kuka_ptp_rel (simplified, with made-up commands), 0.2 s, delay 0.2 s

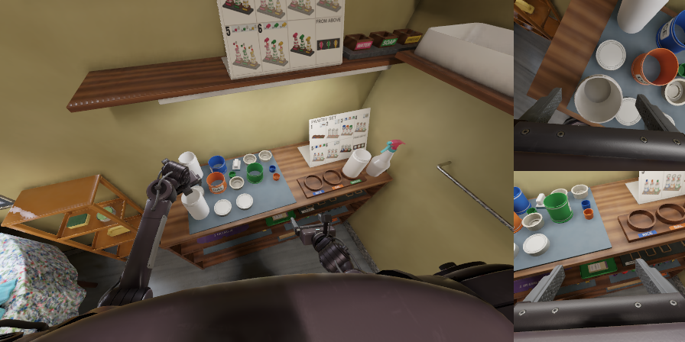R joints -14 63 -62 121 48 -33 42, 362 -238 986, 79 0 -62, 0 -100 0, 104. L joints 10 12 -8 92 -18 -86 57, 545 248 1001, 26 16 -95, 53 -85 0, 108. Torso joints 946. Base. Head -7 53. Camera 127 -9 1649, 60 -7 -80, -12 -99 0

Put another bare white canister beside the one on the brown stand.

R: PTP_REL {A1 -0.05, A2 -0.01, A3 -0.04, A4 0.06, A5 0.15, A6 0.03, A7 -0.12}
L: PTP_REL {A1 -0.80, A2 0.88, A3 -1.51, A4 -1.15, A5 0.89, A6 2.20, A7 0.82}
